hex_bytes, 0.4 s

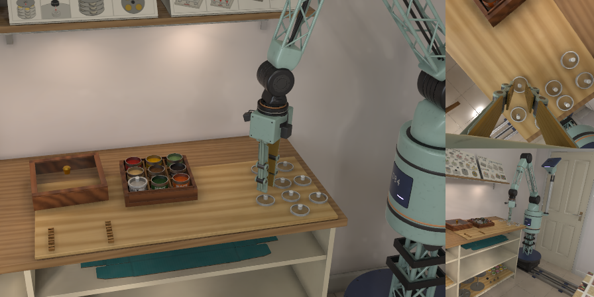R 155 983 1629, -2 100 0, 53 1 85, 32. Camera 1066, 1 47 88, 100 -2 0

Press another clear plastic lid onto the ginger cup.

7F580B80A800800800D12
